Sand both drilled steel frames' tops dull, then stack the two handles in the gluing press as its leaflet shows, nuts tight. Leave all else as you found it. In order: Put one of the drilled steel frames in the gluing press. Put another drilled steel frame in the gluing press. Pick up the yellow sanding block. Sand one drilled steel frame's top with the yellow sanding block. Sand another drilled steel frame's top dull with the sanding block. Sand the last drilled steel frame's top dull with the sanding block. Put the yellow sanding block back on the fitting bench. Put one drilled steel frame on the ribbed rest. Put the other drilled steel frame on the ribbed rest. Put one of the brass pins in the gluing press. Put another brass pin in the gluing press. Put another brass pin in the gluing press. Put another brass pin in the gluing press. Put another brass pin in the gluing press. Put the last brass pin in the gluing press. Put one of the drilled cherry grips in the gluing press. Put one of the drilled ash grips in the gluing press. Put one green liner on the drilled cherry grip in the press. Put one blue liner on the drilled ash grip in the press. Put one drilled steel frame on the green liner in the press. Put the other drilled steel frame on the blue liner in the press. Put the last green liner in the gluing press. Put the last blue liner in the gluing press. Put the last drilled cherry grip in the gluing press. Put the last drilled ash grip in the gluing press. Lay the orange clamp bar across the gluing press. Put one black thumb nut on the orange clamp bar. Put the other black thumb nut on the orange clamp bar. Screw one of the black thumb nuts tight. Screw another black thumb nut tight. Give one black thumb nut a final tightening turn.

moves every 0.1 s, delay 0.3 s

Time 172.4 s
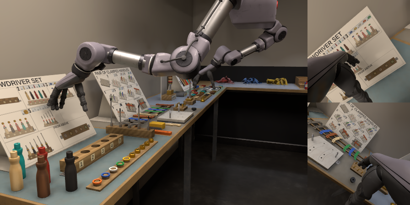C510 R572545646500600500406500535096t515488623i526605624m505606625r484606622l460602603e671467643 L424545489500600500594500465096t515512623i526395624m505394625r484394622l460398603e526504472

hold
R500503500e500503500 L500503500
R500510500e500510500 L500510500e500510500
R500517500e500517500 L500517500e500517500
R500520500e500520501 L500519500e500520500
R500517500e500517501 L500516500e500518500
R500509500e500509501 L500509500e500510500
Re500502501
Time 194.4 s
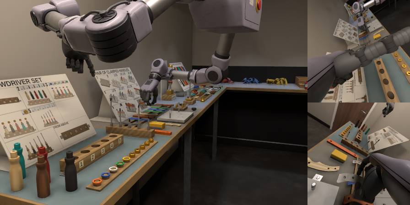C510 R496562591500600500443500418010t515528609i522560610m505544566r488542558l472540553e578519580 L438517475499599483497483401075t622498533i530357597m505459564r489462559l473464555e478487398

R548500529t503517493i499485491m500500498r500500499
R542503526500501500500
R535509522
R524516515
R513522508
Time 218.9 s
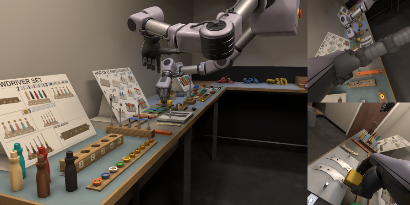C510 R515562622501600500464500407033t515522624i523570625m505570625r488543556l472540551e594506623 L501517519500599483502483402075t622498532i530357597m505459564r489462559l473464555e545487444

hold
hold
R499500499
hold
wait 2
R508507495 L506507510500500499500
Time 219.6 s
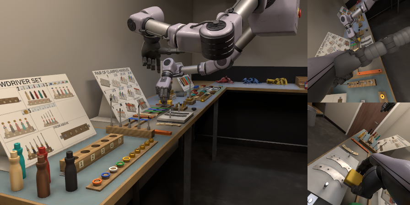C510 R515562622500600500464500407033t515522624i523570625m505570625r488543556l472540551e594506623 L501517519500599483502483402075t622498532i530357597m505459564r489462559l473464555e545487444

R517515489 L513515521500500498500
R522519487 L521524532501499496500
R518515489 L524528536501499495500
R509508494 L525529539501499495500
L526530541500499496500
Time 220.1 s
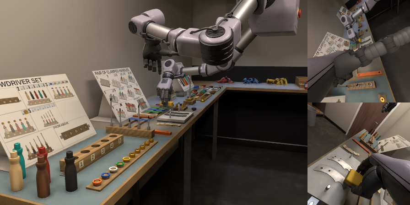C510 R518565620500600500464500407033t515522624i523570625m505570625r488543556l472540551e598509621 L503520523501599483502483401075t622498532i530357597m505459564r489462559l473464555e546493448

R500500500 L525530541500499496500
L525530541501500495500
L526530540501500495500
L526530540501499495500
L526529540501499495500
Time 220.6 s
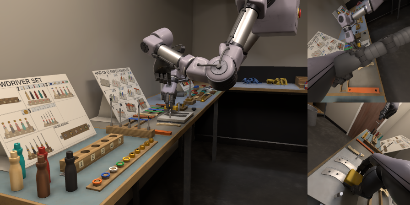C510 R523569617500600500464500407033t515522624i523570625m505570625r488543556l472540551e602513618 L516535543510598484502484401075t622498532i530357597m505459564r489462559l473464555e557515472

L525529539501499496500
L526530540501499496500
L525530539501499496500
L524532540501499495500
L521533538501500496500
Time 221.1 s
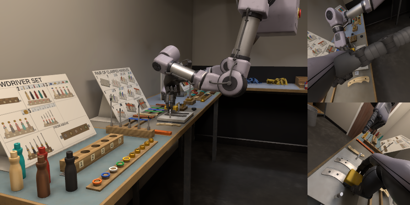C510 R523569617500600500464500407033t515522624i523570625m505570625r488543556l472540551e602513618 L529551564519597485502485401075t622498532i530357597m505459564r489462559l473464555e574525497

L514536532501500498500
L506537526
L501531516
R500500500 L499522507
R501504500 L500518501
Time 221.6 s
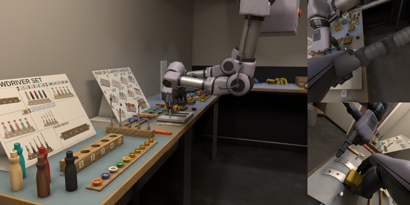C510 R523569617500600500464500407033t515522624i523570625m505570625r488543556l472540551e602513618 L541568583526596486501485401075t622498532i530357597m505459564r489462559l473464555e585525515

R502509499 L500515498
R503511499 L502515495
R503510499 L502515493i500501502
R503507499 L503512493i499505506
R503507499 L502508496i499510512
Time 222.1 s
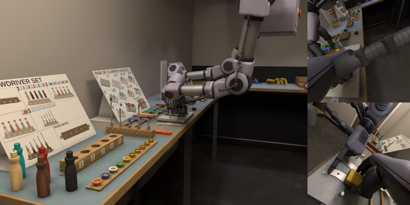C510 R523571617500600500464500407033t515522624i523570625m505570625r488543556l472540551e603513618 L541580588526596487502486401076t622498532i530356596m505459564r489462559l473464555e585525517

Lm500501499
hold
R501507500 Li499511513
R490507504
R484507507
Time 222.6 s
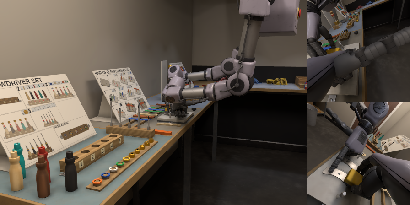C510 R523572617500600500464500407033t516522624i523570625m505570625r488543556l472540551e603513618 L541582587526596491502490400078t622498532i531352590m505460564r489462559l473464555e585525515

R506507498 Lm500499501
R535507487
R521507491 L503506496i499511513
R482507508
R480507509
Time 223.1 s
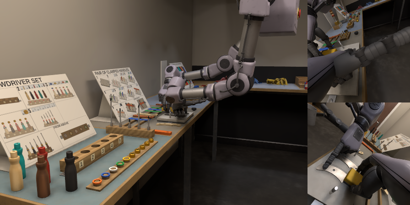C510 R520572618500600500464500407033t516522624i523570625m505570625r488543556l472540551e600511619 L541582587526596491502491400077t622498532i531352591m505460563r489462559l473464555e585525515

R518507494 Lm500501499
R532507487
R502507499 Li499511513
R474507511t504539485 Li499511513
R497506502
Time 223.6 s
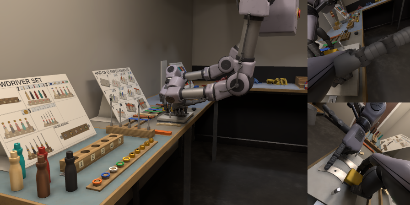C510 R522572617499600500464500407033t516522624i523570625m505570625r488543556l472540551e602513618 L541582587526596492502491400077t622498532i531353592m505460564r489462559l473464555e585525515

R532507488 Li499510512
R519507492
R480507508
R480506509 Li499510512m500499501
R517506494
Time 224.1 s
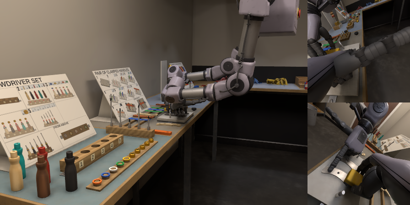C510 R525572616499600500464500407033t514522624i523570625m505570625r488543556l472540551e605515617 L541582587526596492502491400077t622498532i531353592m505460563r489462559l473464555e585525515

R532507487
R501507500
R473507512
R496506502
R531506488
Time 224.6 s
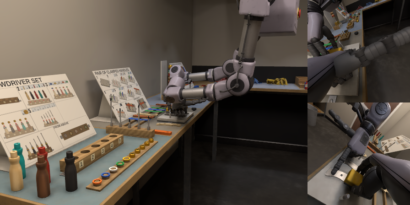C510 R526572615499600500464500407033t514522624i523570625m505570625r488543556l472540551e606516616 L541582587526596492502491400078t622498532i531352591m505459564r489462559l473464555e585525515

R520507492 Li499511512
R481507508
R479506509
R517506494
R532507487 Li499511512
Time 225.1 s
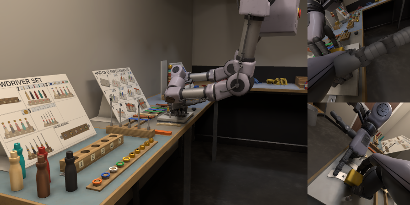C510 R526572615500600500464500407033t514522624i523570625m505570625r488543556l472540551e606515616 L541582587526596492502491400078t622498532i531352591m505459564r489462559l473464555e585525515

R501507499
R473506511
R497506502
R531506488
R519507492 Li499511512
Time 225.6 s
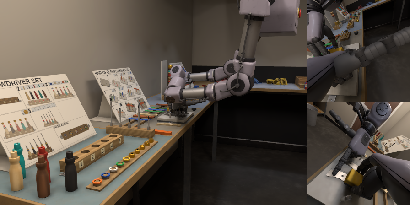C510 R525572616500600500464499407033t515522624i523570625m505570625r488543556l472540551e604514617 L541582587526596492502491400077t622498532i531353592m505459564r489462559l473464555e585525515

R479507509
R480506509
R517506494
R532507487
R500507500
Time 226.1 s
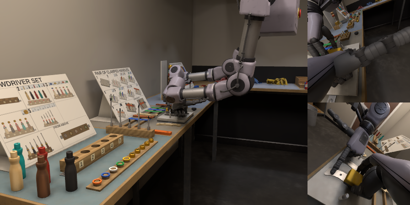C510 R522572617500600500464499407033t515521624i523570625m505570625r488543556l472540551e602512618 L541582587526596492502491400077t622498532i531353592m505459564r489462559l473464555e585525515

R473506511
R497506502
R531506488
R520507492
R480507508
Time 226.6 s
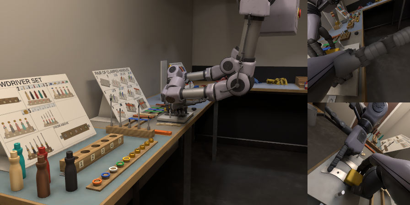C510 R520572618500600500464500407033t515521624i523570625m505570625r488543556l472540551e600511619 L541582587526596492502491400077t622498532i531353592m505459564r489462559l473464555e585525515

R480506509
R517506494
R532507487
R501507499
R473506511
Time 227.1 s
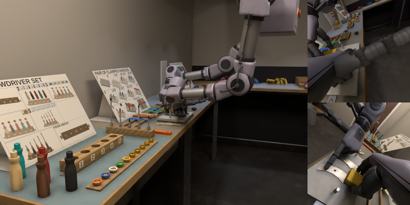C510 R519572618500600500464500407033t514521624i523570625m505570625r488543556l472540551e599511620 L541582587526596492502491400077t622498532i531354593m505459564r489462559l473464555e585525515

R495506503
R531506488
R520507492
R481507508
R479506509
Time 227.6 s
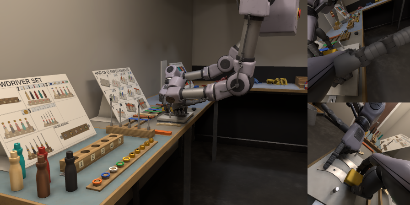C510 R520572618500600500464500407033t514521624i523570625m505570625r488543556l472540551e600511619 L541582587526596492502491400077t622498532i531354593m505459564r489462559l473464555e585525514

R518506493
R532506487
R499506500
R473506512
R496506502
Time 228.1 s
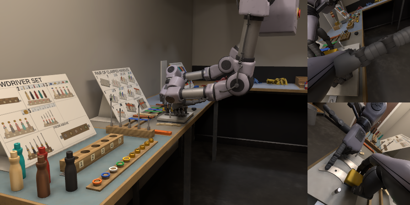C510 R523572617499600500464500407033t513521624i523570625m505570625r488543556l472540551e603513618 L541582587526596492502491400077t622499532i531354593m505459564r489462559l473464555e585525515

R532506487
R520506492
R480506509
R479506510
R517506494
